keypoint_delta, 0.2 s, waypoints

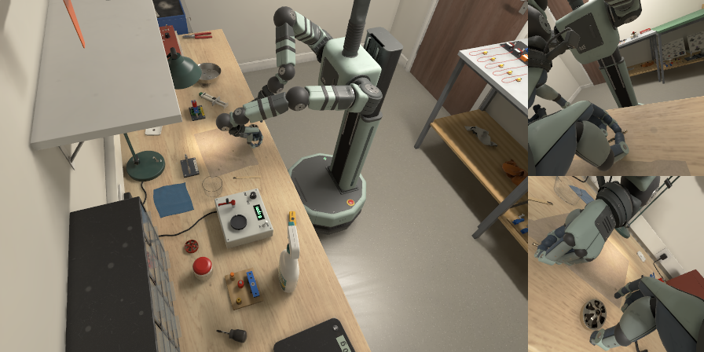R -28 1068 1155, 0 100 -2, -99 0 -14, 41, tips 13 3 105, 13 76 105, 5 37 63, -8 34 56. L -4 1088 1020, 34 89 -29, -65 1 -76, 0, tips 14 -32 91, 16 -44 92, 5 -38 53, -9 -36 47. Base. Camera 1115, 2 79 62, 100 -2 0

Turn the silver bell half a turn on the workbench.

R499508492495501496503501517t500500500i499500500m500500501r500500500 L499516499499498494505498500t501493496i502508495m500500500r500500500
